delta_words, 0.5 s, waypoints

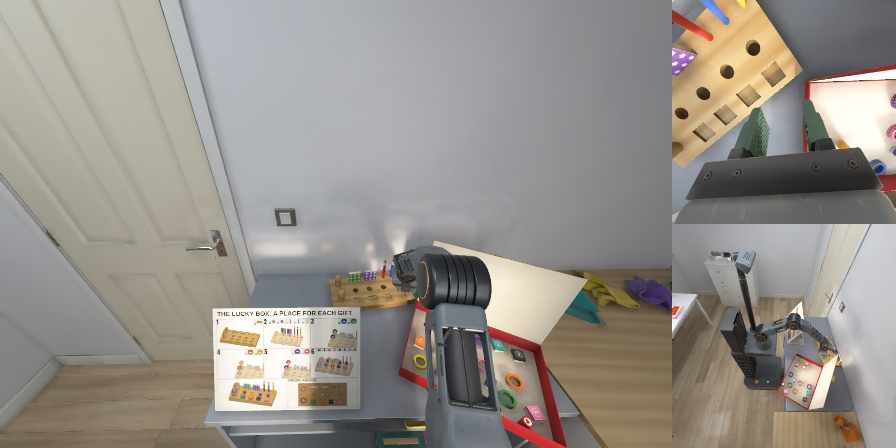R 272 665 606, 22 93 30, 94 -12 -33, 43. Base. Camera 808, 0 53 85, 100 0 0

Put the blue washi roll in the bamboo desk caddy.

R right 76 down 32 near 182 tipnear 20 cw 8 tipleft 6 open 12 B500500500
